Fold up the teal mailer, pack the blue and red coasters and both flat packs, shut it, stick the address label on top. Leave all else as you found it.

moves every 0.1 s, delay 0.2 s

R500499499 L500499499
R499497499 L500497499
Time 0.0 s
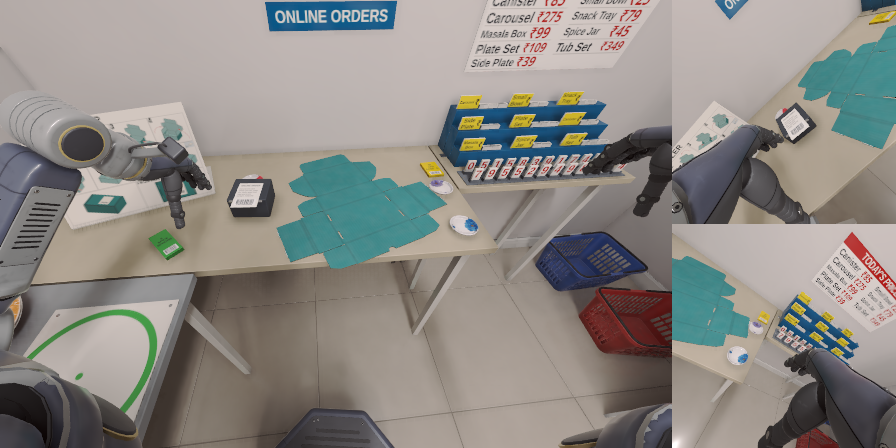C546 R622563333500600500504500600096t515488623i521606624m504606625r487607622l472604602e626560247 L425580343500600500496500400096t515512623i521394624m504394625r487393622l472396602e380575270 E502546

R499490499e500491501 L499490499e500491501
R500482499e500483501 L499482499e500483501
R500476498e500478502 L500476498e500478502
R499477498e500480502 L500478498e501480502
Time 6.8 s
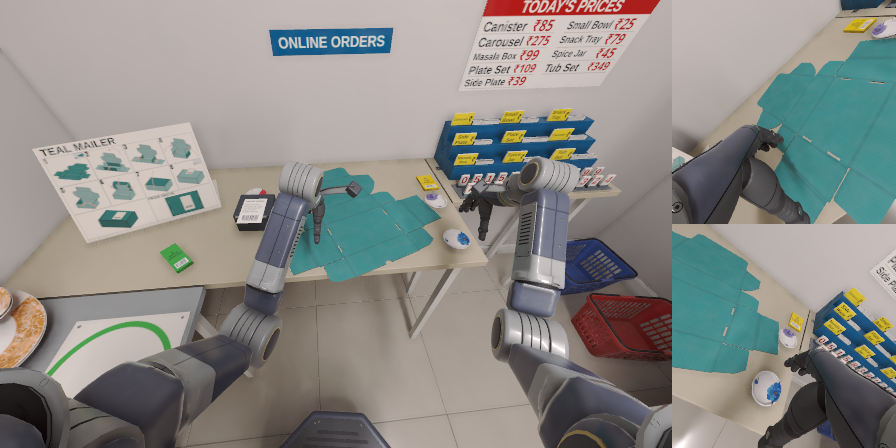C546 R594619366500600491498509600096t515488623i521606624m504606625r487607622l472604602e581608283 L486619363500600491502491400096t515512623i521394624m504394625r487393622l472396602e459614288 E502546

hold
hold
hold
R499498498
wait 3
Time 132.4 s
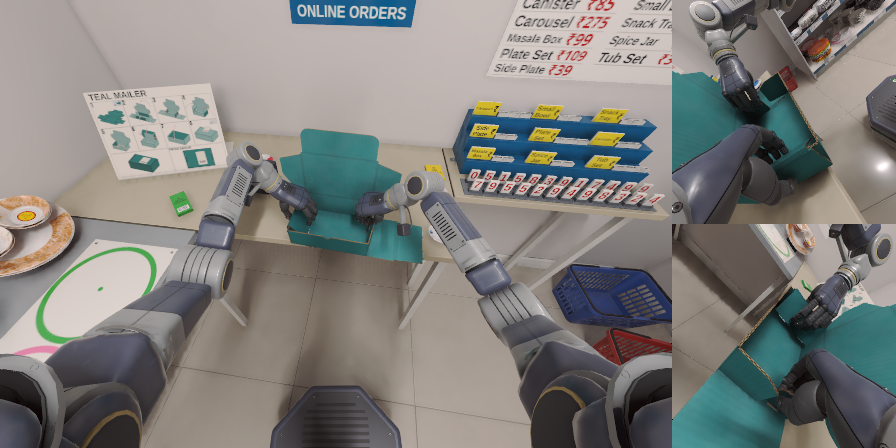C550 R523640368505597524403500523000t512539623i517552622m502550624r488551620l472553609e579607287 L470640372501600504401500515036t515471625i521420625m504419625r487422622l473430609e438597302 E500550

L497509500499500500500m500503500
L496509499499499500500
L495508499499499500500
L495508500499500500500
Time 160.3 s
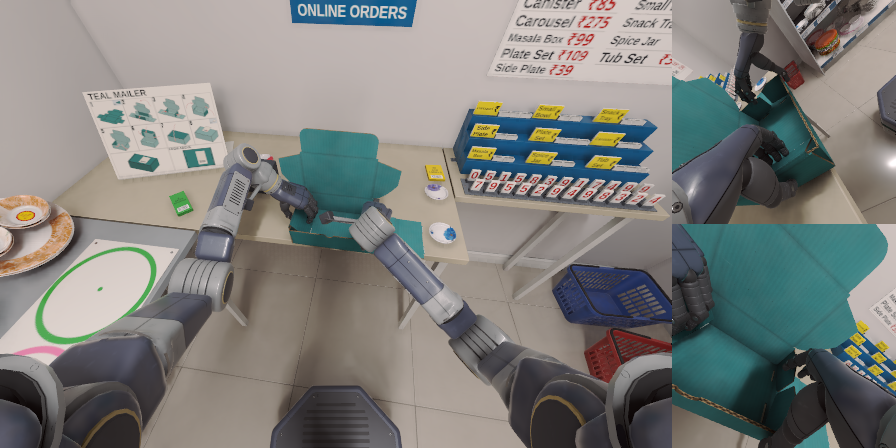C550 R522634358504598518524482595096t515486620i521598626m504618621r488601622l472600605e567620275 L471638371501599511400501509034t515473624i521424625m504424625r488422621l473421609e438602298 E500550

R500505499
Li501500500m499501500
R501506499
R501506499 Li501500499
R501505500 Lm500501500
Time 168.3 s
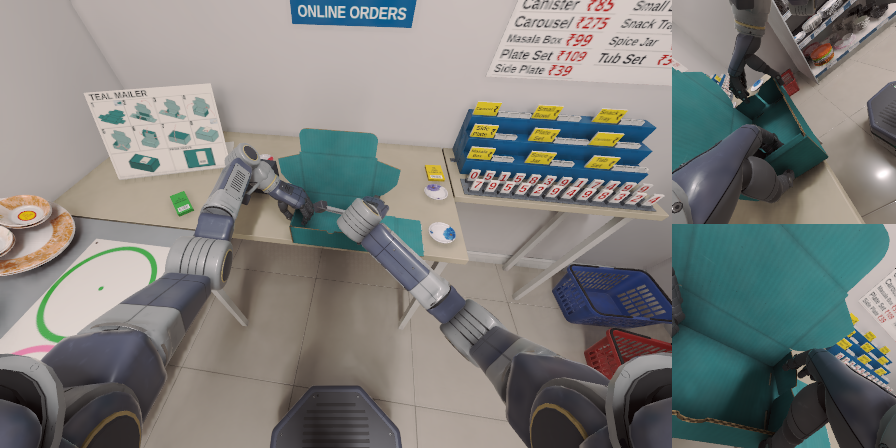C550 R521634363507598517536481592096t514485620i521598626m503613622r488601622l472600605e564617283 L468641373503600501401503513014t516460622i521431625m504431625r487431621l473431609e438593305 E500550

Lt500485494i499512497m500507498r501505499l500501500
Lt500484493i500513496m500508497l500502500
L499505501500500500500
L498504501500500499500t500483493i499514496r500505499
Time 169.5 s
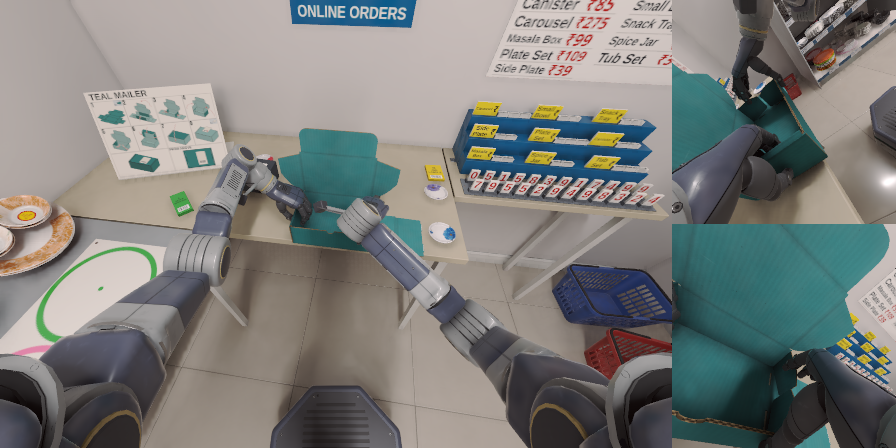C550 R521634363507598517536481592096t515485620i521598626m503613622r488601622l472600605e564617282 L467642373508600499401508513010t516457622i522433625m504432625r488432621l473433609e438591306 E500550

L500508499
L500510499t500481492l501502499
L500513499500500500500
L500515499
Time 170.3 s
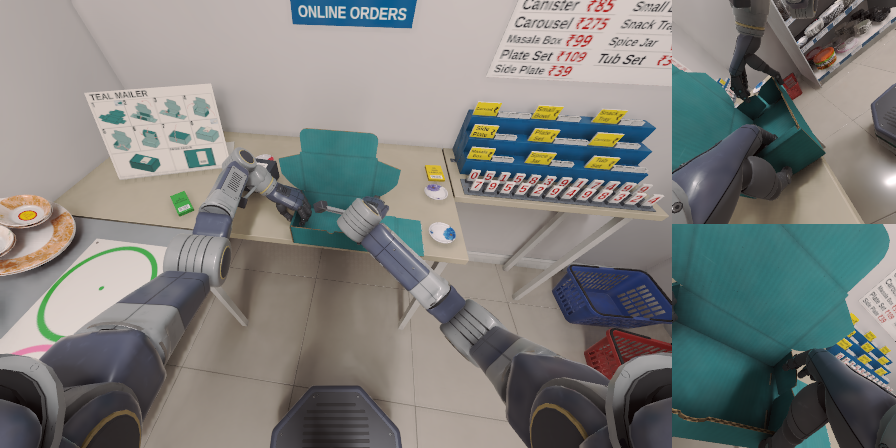C550 R521634363507598517536481592096t515485620i521598626m503614622r488601622l472600605e564617283 L467644374508600501401508513003t516454620i521436623m505435623r488435621l473434609e438592306 E500550

Lt503482491m500504499r500503499l500501500
hold
hold
R500503499496500501500i500501500m501494502r500501499l500501499
R500497497t500497500i500508498m501497501r500507498l500506497
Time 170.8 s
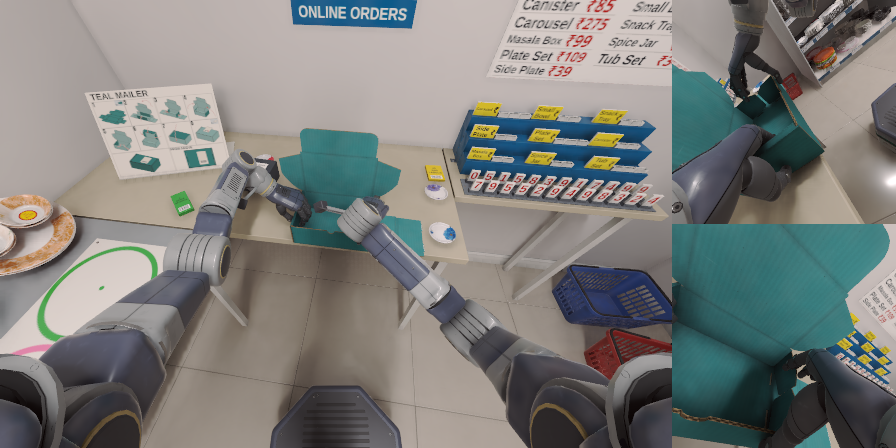C550 R521634363507598517536481592096t515486620i521598626m503614622r488601622l472600605e564617283 L467645374509600501401509513003t516453619i521436624m505435623r488434621l473433609e438591307 E500550

R500487496t500494498i500514494m500500499r500513496l501508495
R500477496t500494498i500513494m500503498r500513496l501509494
R496472497499497501500i500511494m500504498r500508497l500507495
R490473498500492500500
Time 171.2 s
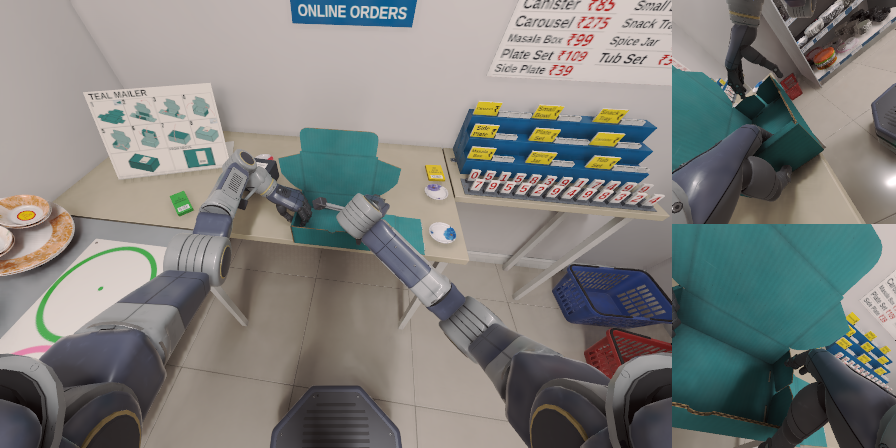C550 R520631361507599515536484592096t515483620i521606624m504612622r488608620l472605602e564616283 L467645374509600501401509513003t517453619i521435624m505435623r488434621l473433609e438591306 E500550

R483481500501488500500e501491511
R478489501501485501500l500501499
R478492501501483501500
R479493501501484501500
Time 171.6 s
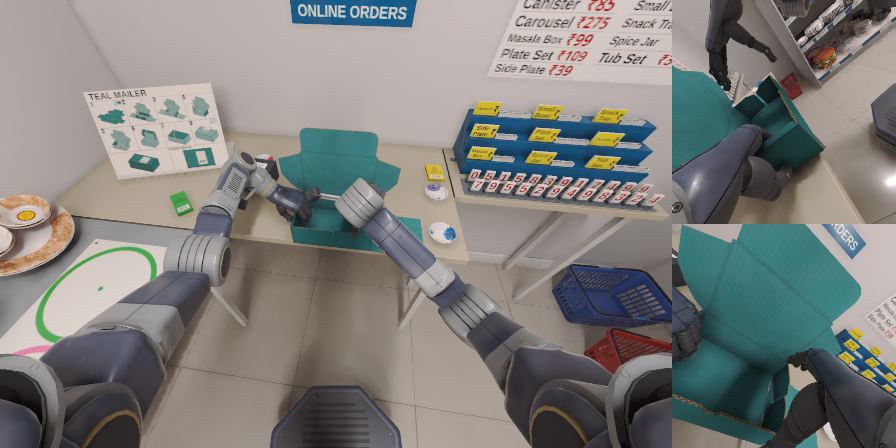C550 R514620361504599516522483596096t515479618i521613621m504615621r488616617l472612597e563612288 L467645374509600501401508513003t517453619i521435624m504435623r488434621l473433609e438592306 E500550

R487496501501491501500
hold
R501500500
R502500500500500500500
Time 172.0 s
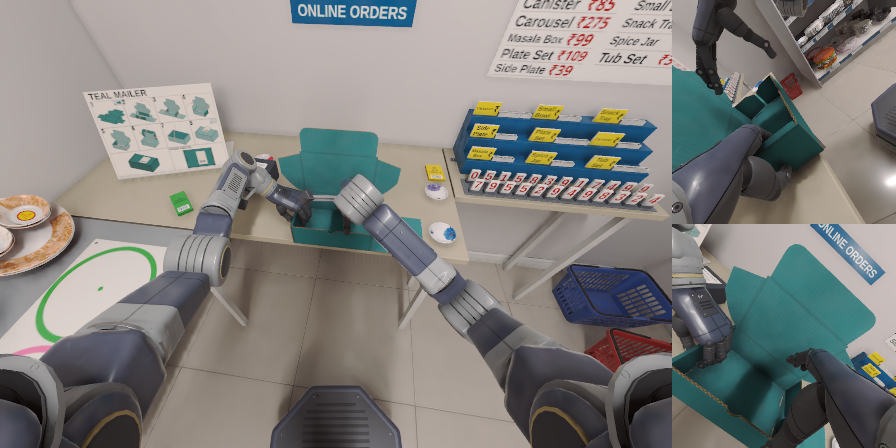C550 R507617361500598518505482598096t515479618i521613621m504615621r488616617l472612596e563611290 L467645374509600501401508513003t517453619i521435624m504435623r488434621l473433609e438592306 E500550

hold
hold
Rt500501500i500502498m500499500
Rt500503502i500497501m500497501r500498501l500500501
Rt500507504i500494502m500494503r500496502l500497502
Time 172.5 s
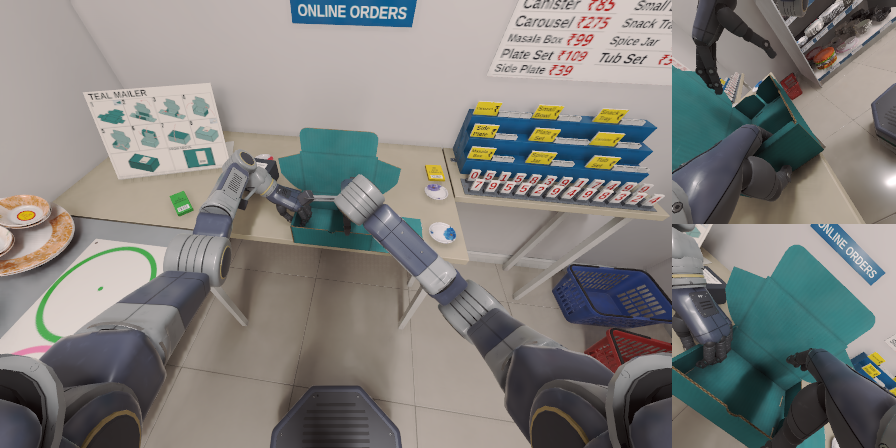C550 R507617361500598518505482598096t515479618i521613621m504615621r488616617l472612596e563611290 L467645374509600501401508513003t517453619i521435624m504435623r488434621l473433609e438592306 E500550

Rt500507504i500495502m500493504r500493504l500495504
Rm500494504r500493504l500494504
Rm500497502l499496502
hold
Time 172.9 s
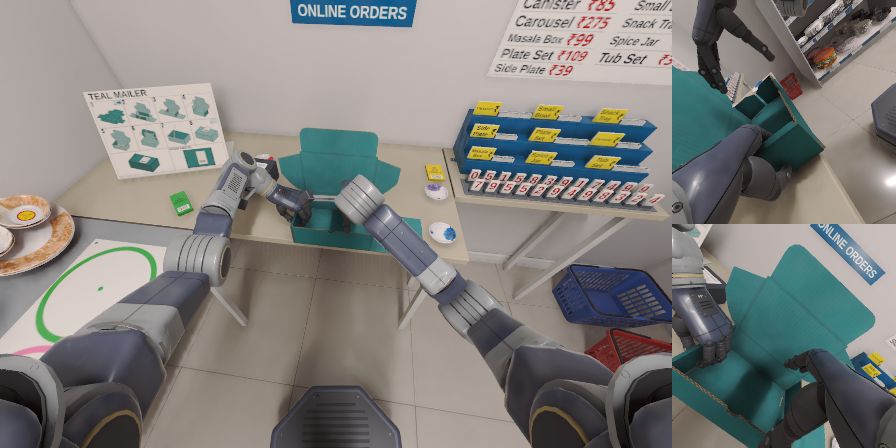C550 R507617361500598518505482598096t515486622i521604625m504609624r488610620l472607600e563611290 L467645374509600501401508513003t517453619i521435624m504435623r488434621l473433609e438592306 E500550

Rt500501500l500498501
R499501500500499500500t500509502i500497501m500495500r500496500l500498502
R494503496503496501500t500517502i500489501m500488500r500488500l501492505
R488505491506492501500t500516501m500488500
R485505489508491501500t500511500i500491499m500488500r500489500l500492504
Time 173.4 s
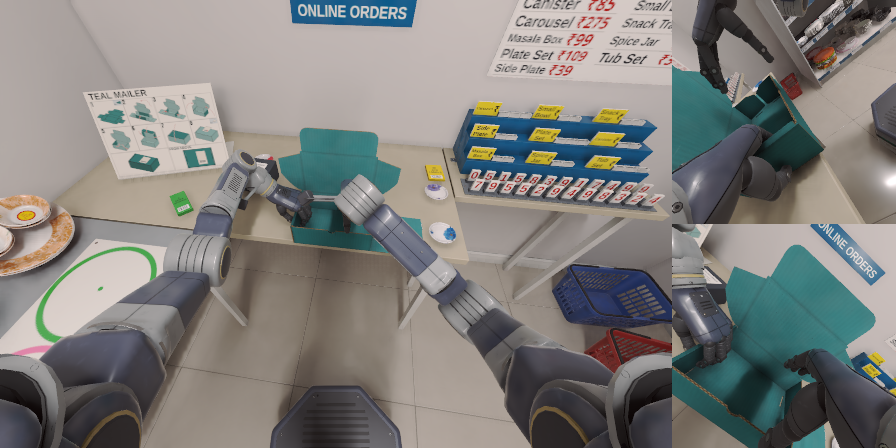C550 R507617361500598518505482598096t515488623i521603625m504607625r488607622l472604602e563611290 L467645374509600501401508513003t517453619i521435624m504435623r488434621l473433609e438592306 E500550

R485505489508491501500t500510500i500492499m500488500r500489500l500491503
R485505489507491501500t500505500i500491500m500488500r500489500l500490502
R485505489507491501500t500505500i500496500m500495500r500495500l500492501
R485506489508491501500i500496500m500496500r499495500l500495500e505508484
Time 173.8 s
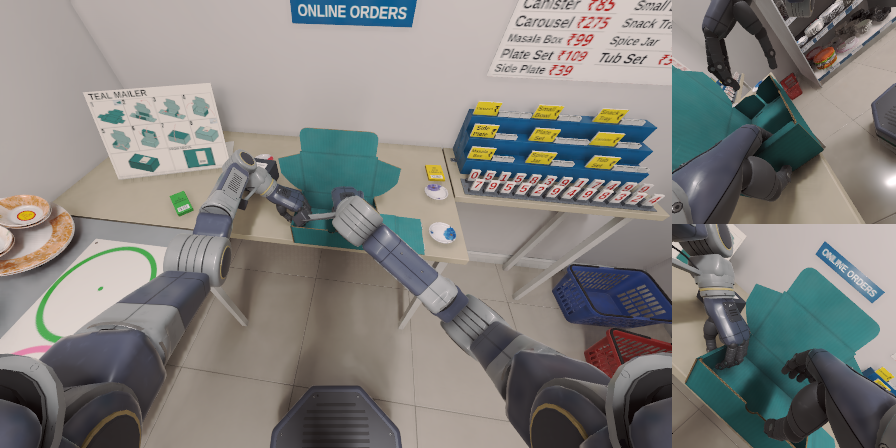C550 R501619357496596527494473596069t515506625i521590626m504591625r488592622l472594607e564616283 L467645374509600501401509513003t517453619i521435624m504435623r488434621l473433609e438592306 E500550

R484506489508491501500t500501500i500499500m500499500
R481506491506492501500t501512498i500493499m500495499r500497500
R474505493505493501500t500503500i500498500m500499500
R464505496t501512498i500492499m500496499
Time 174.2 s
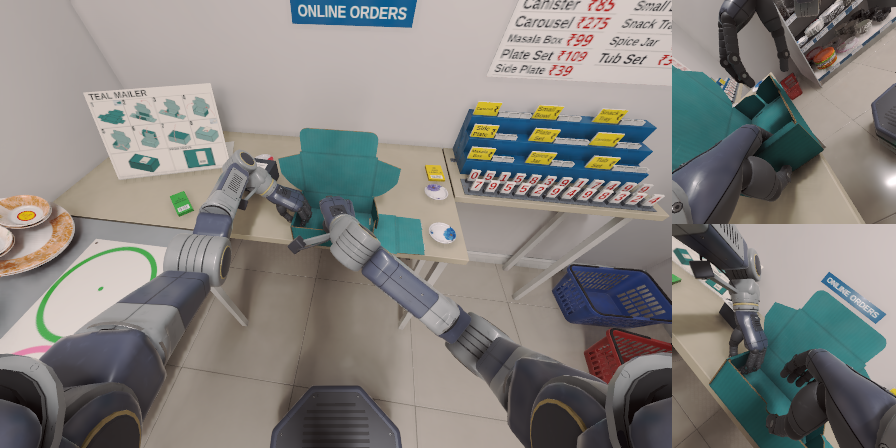C550 R493622352490592538480461590055t515512625i521583626m504582625r487582622l472583609e566620276 L467645374509600501401509513003t517453619i521435624m504435623r488434621l473433609e438592306 E500550

R458505499t500495500i500501500m500501500
R466505503500500500500
R479505504
R486506504
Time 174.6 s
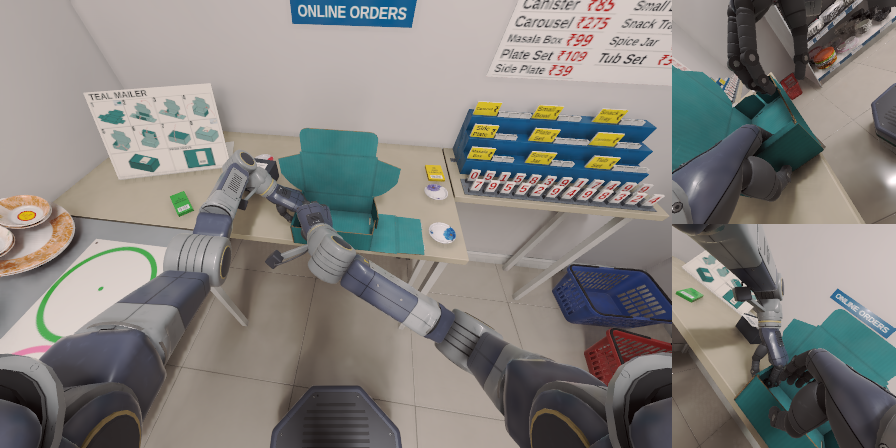C550 R477624350487590541474457586041t516521623i521576625m504579625r488581622l473583609e559619280 L467645374509600501401508513003t516453619i521435624m504435623r488434621l473433609e438592306 E500550

R488506504e493494509
R493503503
R498501501
hold
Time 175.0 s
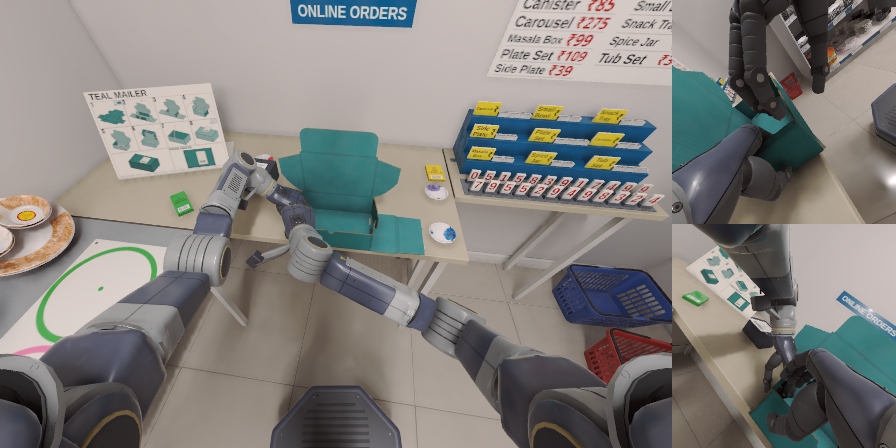C550 R469626352487590542474457586051t515514624i521580625m504580625r488581622l473583609e554616285 L467645374509600501401508513003t516453619i521435624m504435623r488434621l473433609e438592306 E500550

hold
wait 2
R502500501
R502501502
hold
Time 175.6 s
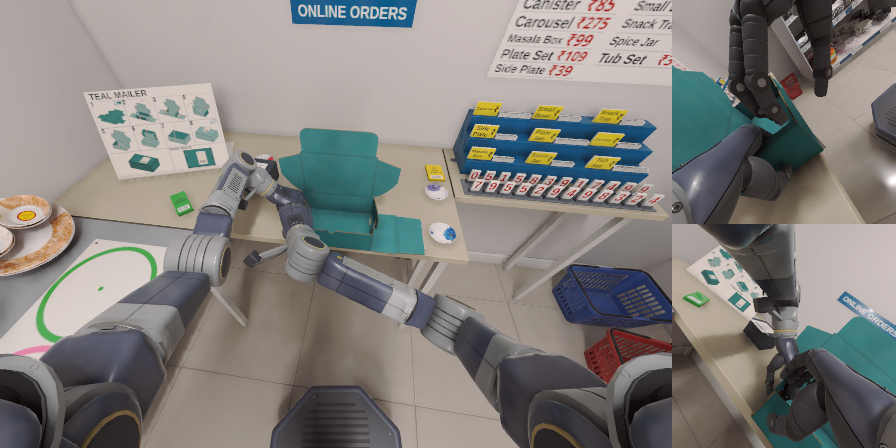C550 R468626352487590542474456586051t515514624i521580625m504580625r488581622l473583609e554616285 L467645374509600501401509513003t516453619i521435624m504435623r488434621l473433609e438592306 E500550

hold
hold
R500508500
R500515499501501500500
R500516499
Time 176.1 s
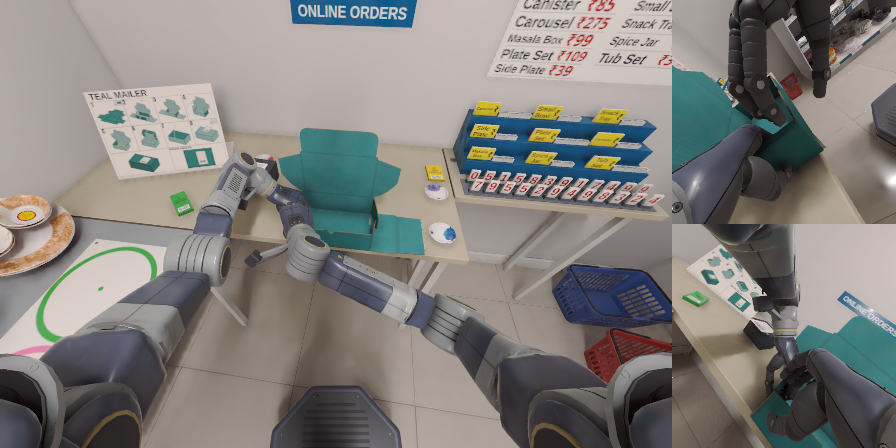C550 R468627353487590542474456586051t515514624i521580625m504580625r488581622l473583609e554616285 L467645374509600501401509513003t516453619i521435624m504435623r488434621l473433609e438592306 E500550

R500512500
R501513500m500500501
R501516500
R501516501
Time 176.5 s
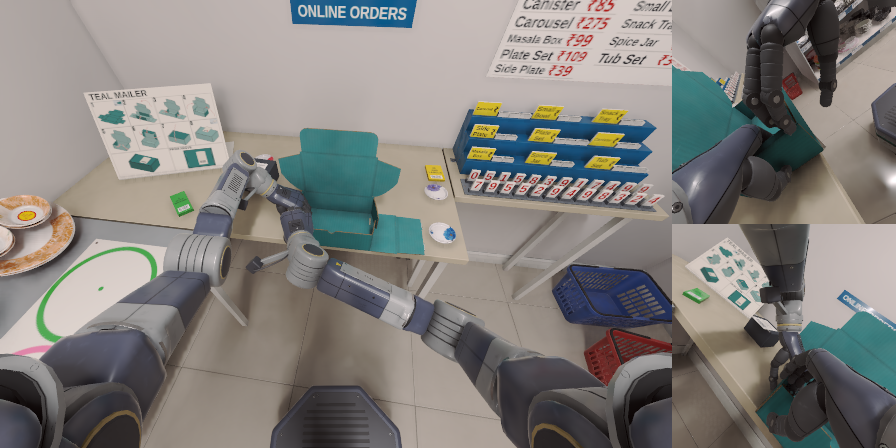C550 R468631353487589544475455586051t515514624i521580625m504581624r488581622l473583609e554618283 L467646374509600501401508513003t516453619i521435624m504435623r488434621l473433609e438592306 E500550

Rm501497503
hold
hold
Rm501496503
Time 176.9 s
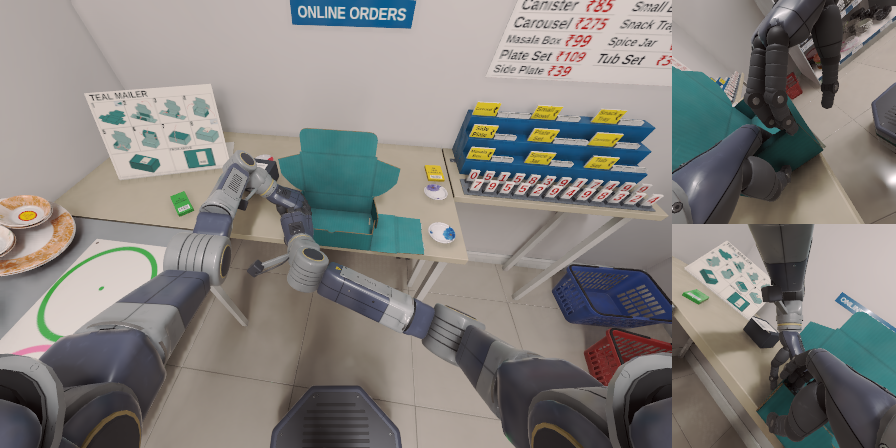C550 R468632353487588546475452584052t515514624i521580625m504583623r488581622l473583609e554619282 L467646374508600501401508513003t516453619i521435624m504434623r488434621l472433609e438591307 E500550

Rm501496504
Rm501495504
R500517502
R500521502
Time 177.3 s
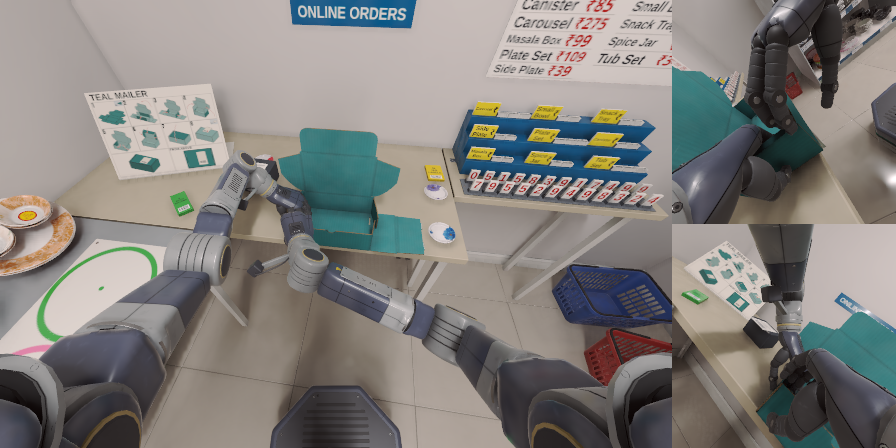C550 R468632353487588546475452584052t515514624i521580625m504582624r488581622l473583609e554619282 L467646374508600501401508513003t516453619i521435624m504434623r488434621l472433609e438591307 E500550

R500522501
R501521502
hold
Rm501494503
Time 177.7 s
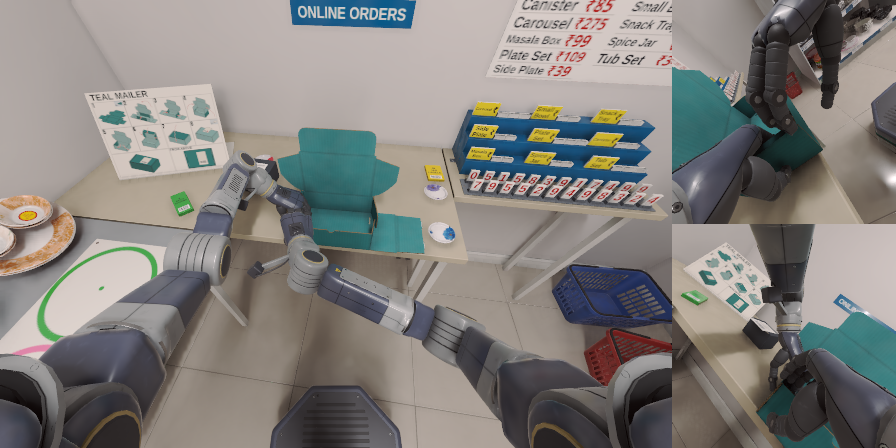C550 R468632353487587547476451583052t515514624i521580625m504582625r488581622l473583609e554619282 L467646374508600501401508512004t516453619i521435624m504434623r488434621l472433609e438591307 E500550

Rt500497500i500503500m501496503r500502500l500502500
R501511502
R501500502t500503500i500497500m501497502r500497500l500497500
R507493498493499498500t500506500m500499500r500495500l500494500 L502510497
R516489490493498498500i500495501m500501499r500495500e511499501 L502508497
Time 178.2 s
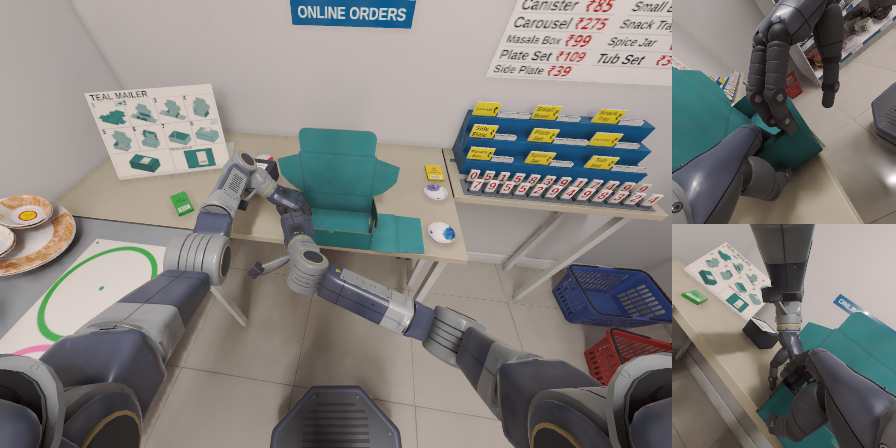C550 R468632353487587547476451584055t515512624i521582625m504582626r488582622l472585609e554619282 L467646374508600501401508512004t516453619i521435624m504434623r488434621l472433609e438591307 E500550

R528489480492497498500t500502500i500499500m499496498r500496500l500497500e519504490 L501506497500499501500
R538493472491496498500t500510499i500495499m500492498e523511477 L501504497
R542497471492495498500t500501501i500498500m500495500e524514468 L500502495501499500500
R542499473493495497500t500508499i500494499m500499500e520513462 L500502492
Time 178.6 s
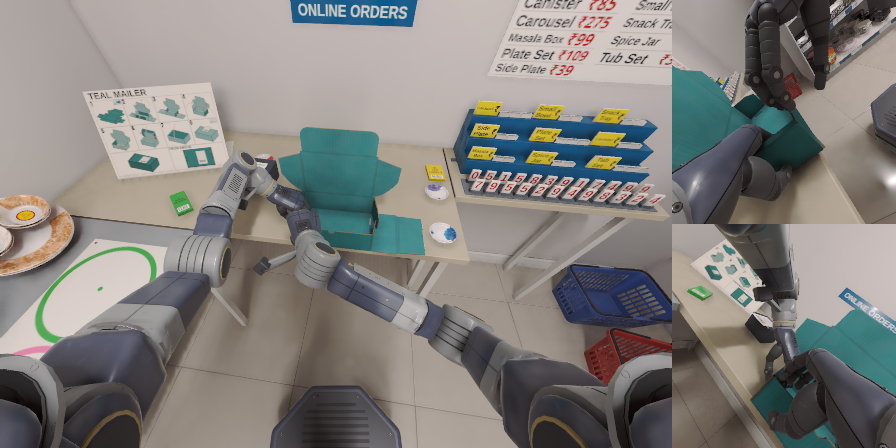C550 R475628347488592538472460587046t515517624i521577626m504580625r488577622l472579609e559619279 L467646373508600500401508513004t516453619i521435624m504434624r488434621l473433609e438592305 E500550

R541499475495495497500t500496501i500501501m500501501e515512457 L501501487
R541499477496494498500e508513452 L502501483
R542499479497494499500 L502502482
R540499481497495499500e471512441 L502502482
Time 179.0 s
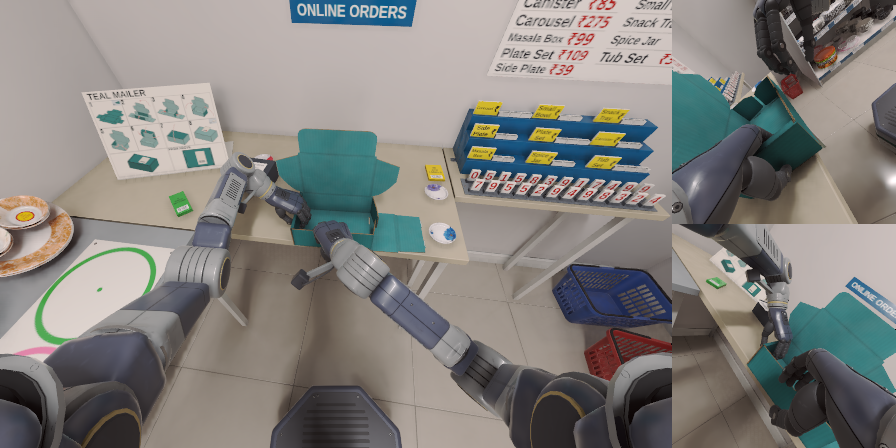C550 R491627336489595529465469589035t515523624i521572625m504575625r488575622l472578609e567625262 L467646371508600501401508512004t516453619i521434624m504434624r488434621l473433609e437598301 E500550

R526499487498497499500e469507460 L501502487t502483492i499515496m500506499r500502500l500501500
R509500494 L500502494
R502501499500500499500 L500502498
Lt501482491i500518494m500507497r500503499
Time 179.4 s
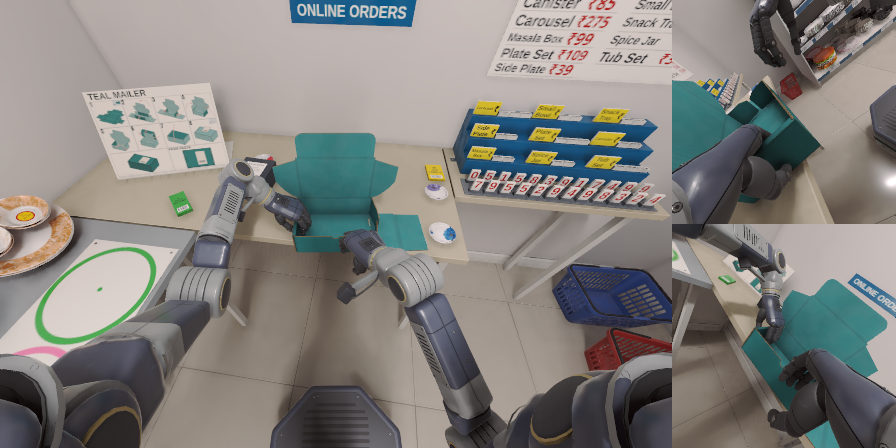C550 R508627328488596524458473587042t515518625i521575626m504576626r488575622l472578609e558630239 L467646365508600502401508512003t517452619i521433624m504434624r488435621l473434609e436605295 E500550

hold
hold
hold
hold
R499500498
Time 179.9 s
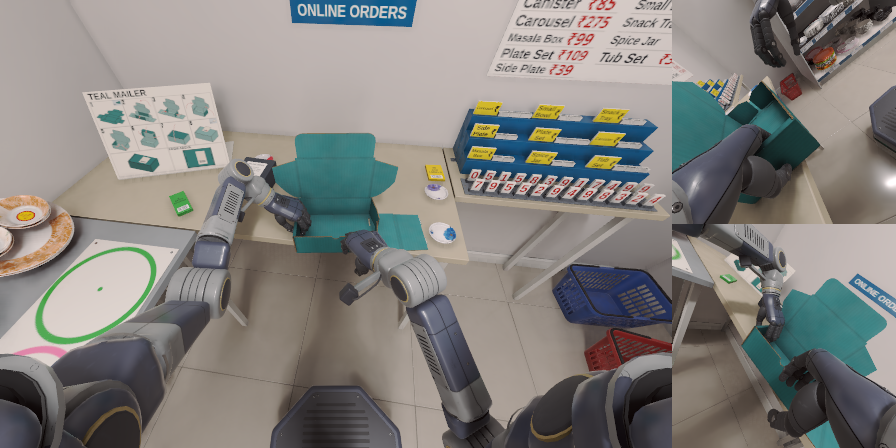C550 R509627327489597523457474587042t515518625i521575626m504576626r488575622l472578609e558630239 L467645364509600501401508512003t517452620i520433625m504434624r488436621l473435609e436605296 E500550

hold
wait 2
R507498514500497500500e527496527
R513495530499494499500e546490549
R516492539499492500500e544483553
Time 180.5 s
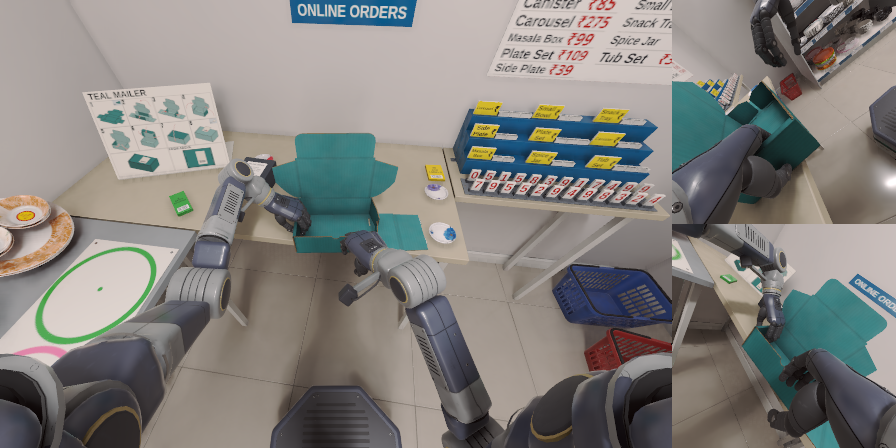C550 R509627327489597523457474587042t515518625i521575626m504576626r488575622l472578609e557630238 L467645364509600501401508512003t517452620i520433625m504434624r488436621l473435609e436605296 E500550

R517491542499492500500e537479548
R515497537500493500500
R508514519 Lt500482490r500501500l500501500
R502529503 L501501499
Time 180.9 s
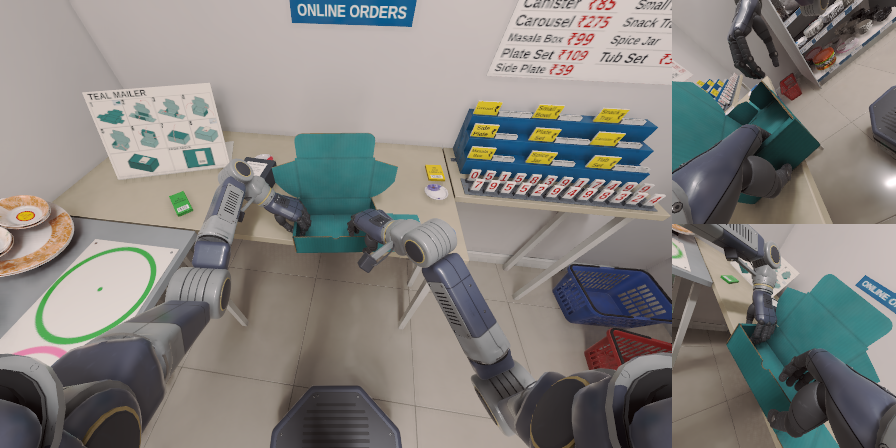C550 R514625340487597521449476583042t515518625i521575626m504576626r488575622l472578609e576624260 L467645364509600501401508512003t517452620i520433625m504435624r488436621l473435609e436605295 E500550

R499535497
R499529496500501500500 L500501499500501500500
R497515491500503500500 L500500500500504500500
R495504487500506500500 L500500500500506501500
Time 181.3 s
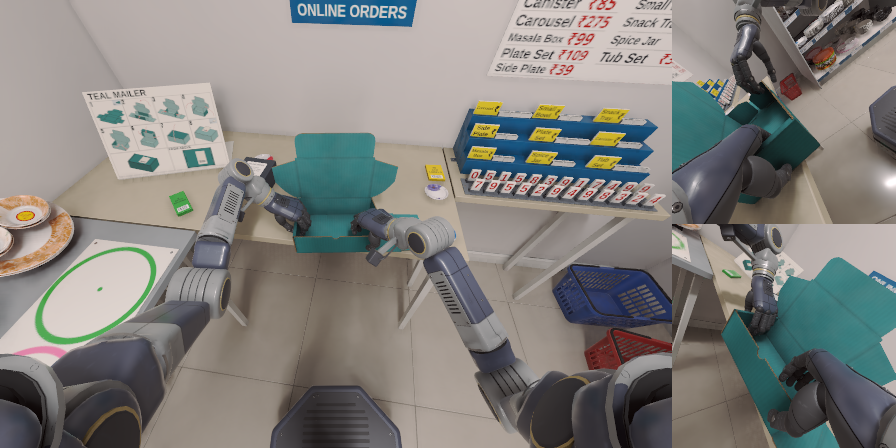C550 R517634348486597520445475580042t515518625i521575626m504576626r488575622l472578609e574625257 L467645364509600501401508512003t517452620i520433625m504434624r488435621l473436609e436605295 E500550

R494500486500507500500 L500500500501506501500
R493499486500506499500 L499500500501507500500
R493499486500506499500i501499499 L499500501500507500500
R495500488500505500500 L499500501500505500500
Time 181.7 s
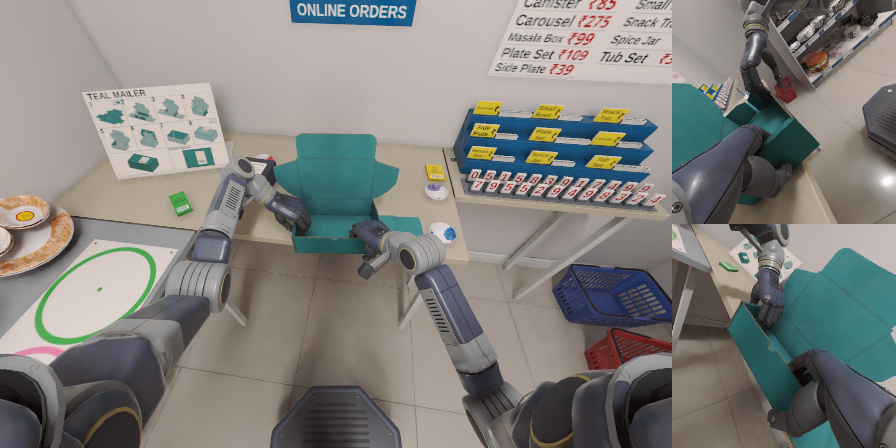C550 R515638343487597521452476584042t515518625i520576626m504576626r488575622l472578609e567628248 L467645364508600501402508519003t517452620i520433625m504435624r488436621l473436609e436602297 E500550

R498500493500503500500 L500500500500503500500
L500500499
hold
hold
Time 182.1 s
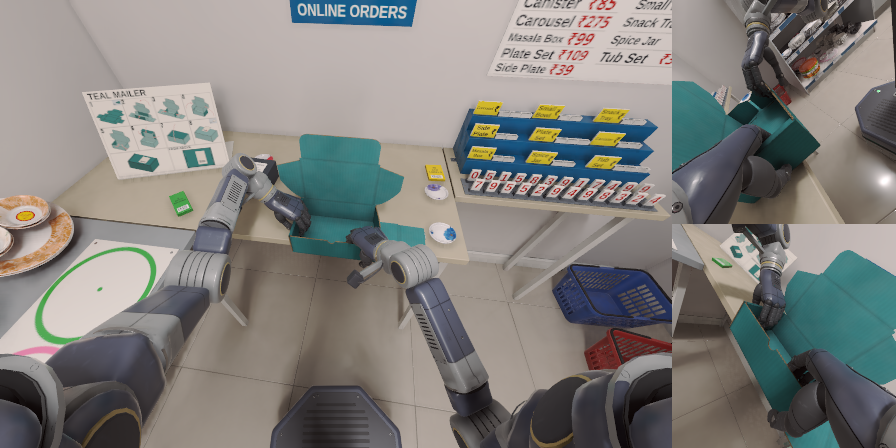C550 R514638339490597522458476587042t515518625i521576625m504576626r488575622l472578609e562630243 L467645365509600500404508527003t517452620i520433625m504434624r488435621l473436609e437598301 E500550

Ri500498500
Lt499482490m501508497r500502500
hold
Ri499498500
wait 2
R500496503i500499500 Lt499489494i500511497m500505498
R501489508t500506500m500495500r500495500l500495500 Lt500498499i500502500m500501500r500501500
R501472507i500501500m500494500r500494500e526490533 Lt500501500i500499500m500499500r500499500l500499500
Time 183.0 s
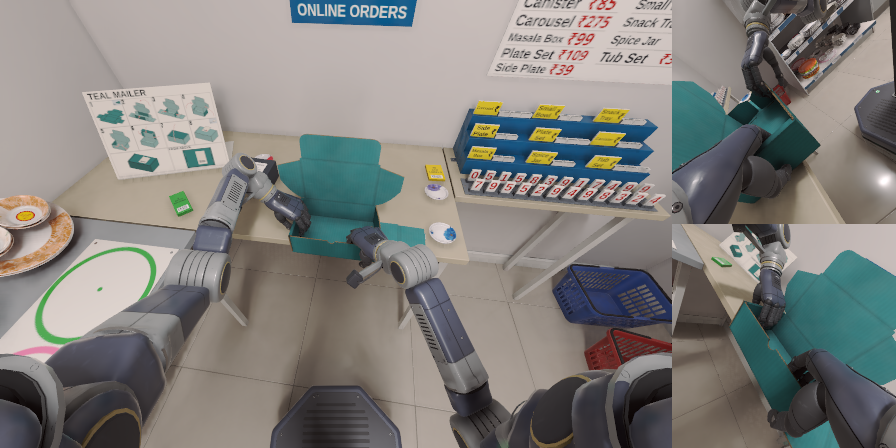C550 R513638339490597522458476587042t515518625i521575625m504576626r488575622l472578609e562630243 L467645365509600500404508527003t516452620i520433625m504434624r488435622l473436609e437598301 E500550

R502459505t500506500m500494500r500494500l500495500e527486541 Lt500502500i500498500m500497500r500497500l500497500
R507465505500496500500t500505500m500494500r500494500l500495500e523486533 Lt500503500i500497500m500496500r500496500l500496500
R512479506500491500500t500505500m500494500r500494500l500495500e520489520 L501498499500499501500t499510502i500494500m500494500r500494500l500493500
R517491508500487500500t500506500m500494500r500494500l500495500e520490511 L504488498500495503500t499520503i500491500m500493500r500494500l500492500
